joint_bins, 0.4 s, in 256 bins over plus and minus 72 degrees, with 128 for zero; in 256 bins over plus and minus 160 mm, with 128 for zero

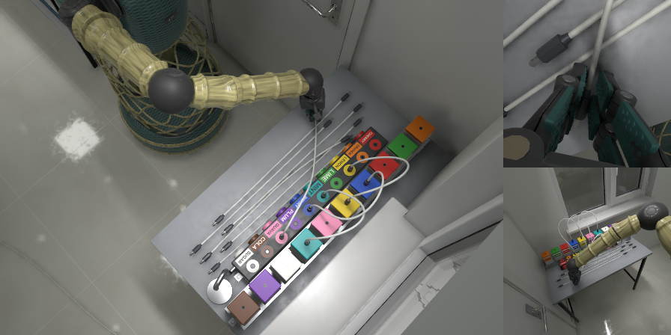R joints 114 9 51 94 109 48 127, 760 122 21, 14 10 -98, -79 -59 -17, 14. Torso joints 563. Base. Camera 1115 -548 1630, -23 22 -95, 74 67 -2

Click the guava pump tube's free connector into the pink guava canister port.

129 129 129 129 129 129 127 0 128 128 128 128
